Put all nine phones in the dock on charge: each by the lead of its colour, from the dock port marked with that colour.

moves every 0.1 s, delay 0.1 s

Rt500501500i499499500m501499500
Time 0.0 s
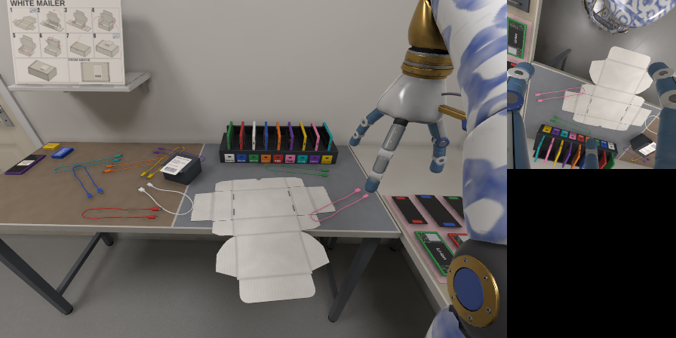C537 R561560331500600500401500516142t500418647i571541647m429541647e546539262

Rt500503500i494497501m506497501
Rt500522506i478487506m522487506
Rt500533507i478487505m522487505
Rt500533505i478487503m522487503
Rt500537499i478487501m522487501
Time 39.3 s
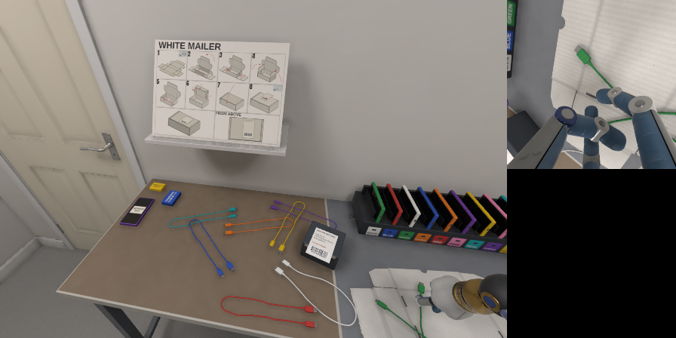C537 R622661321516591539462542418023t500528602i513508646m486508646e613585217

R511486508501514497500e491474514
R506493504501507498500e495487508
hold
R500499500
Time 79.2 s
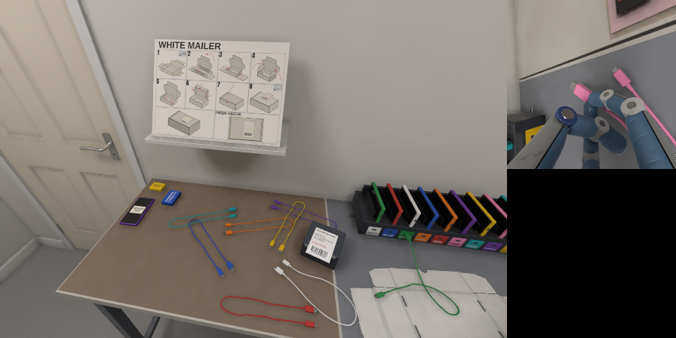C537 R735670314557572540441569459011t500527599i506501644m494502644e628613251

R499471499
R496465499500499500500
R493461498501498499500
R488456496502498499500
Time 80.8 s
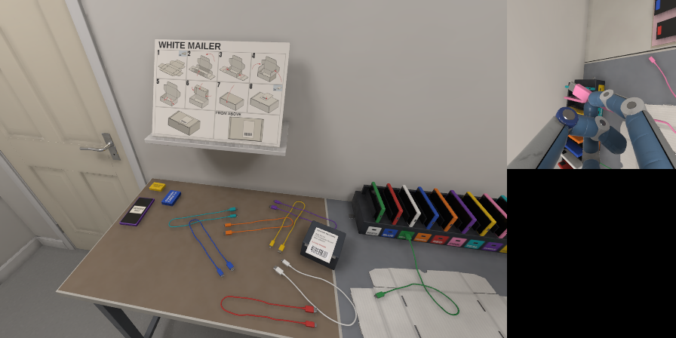C537 R705590305557558558457581460011t500527599i506501644m494503644e605571221

R477448493503496497500
R477449494503495497500
R477449494503495497500
R476450494503496497500e485486497
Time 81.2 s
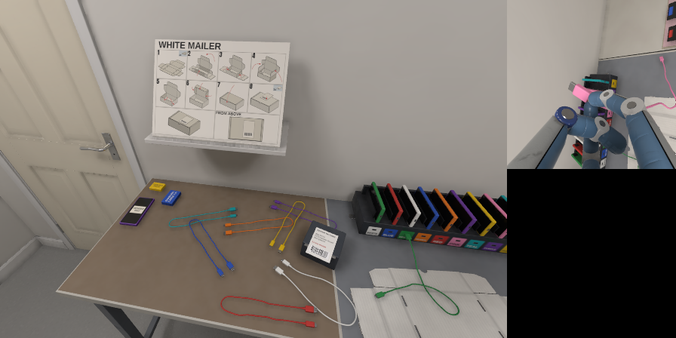C537 R696570303556554563463584461011t500527599i506501644m494503644e599565218

R474452495503496498500e484486498
R468458498503496498500
R462467503503496498500e482492489
R455475507503497498500e480494484
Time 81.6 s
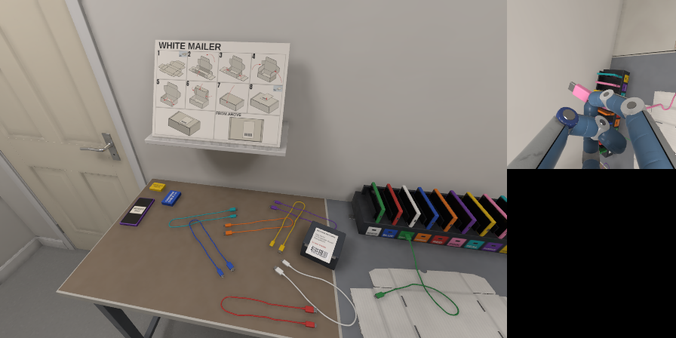C537 R681550302554549569469587463010t500527599i506501644m494503644e591560216

R450481509502497498500
R448483510502497498500
R447484512502497498500e477495485
R450485511502497499500e484499487
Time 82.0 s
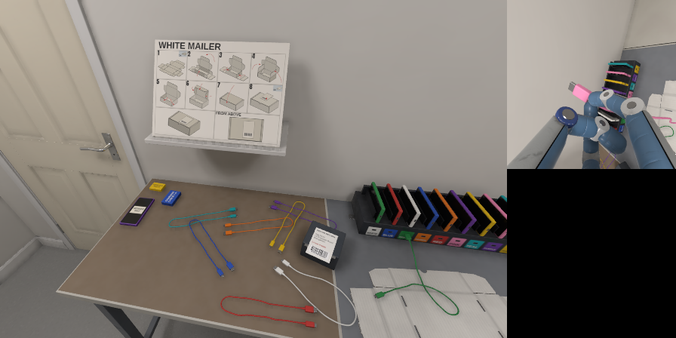C537 R659542306553545572473589464011t500527599i506501644m494503644e580556209

R456487509502497499500
R468490507502497499500
R479493505
R491497502
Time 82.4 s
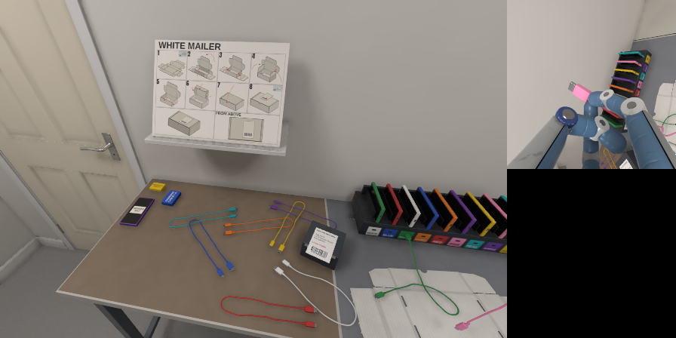C537 R645537309552542574476591466010t500527599i506501644m494503644e575556206

hold
hold
hold
hold
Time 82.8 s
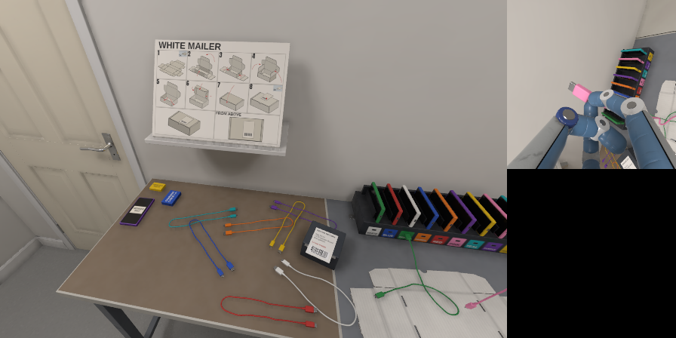C537 R644537309552542575475591466011t500527599i506501644m494503644e575556205

hold
hold
hold
hold
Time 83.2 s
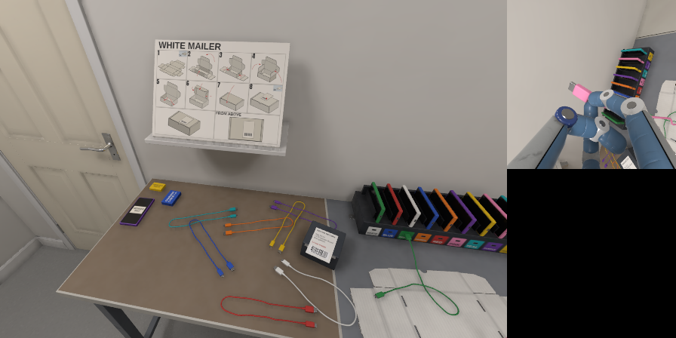C537 R644537309551542575475591466011t500527599i506501644m494503644e575556205

hold
hold
hold
hold
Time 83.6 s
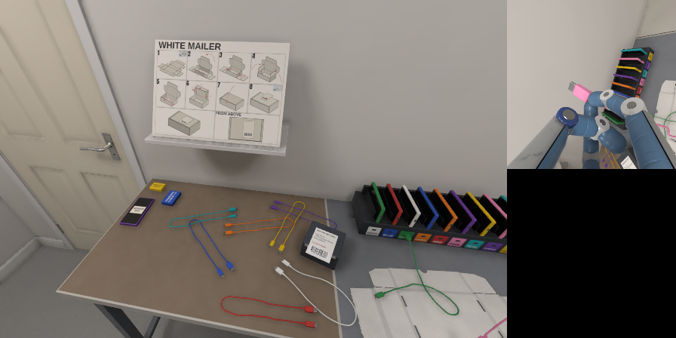C537 R644537309551542575475591466010t500527599i506501644m494503644e575556205

hold
hold
hold
hold
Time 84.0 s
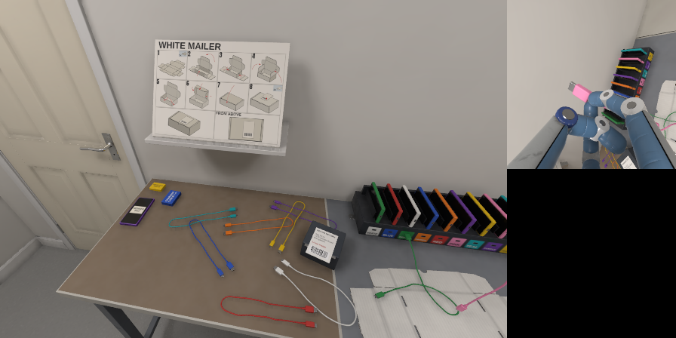C537 R644537309551542575475591466011t500527599i506501644m494503644e575556205

hold
hold
hold
hold
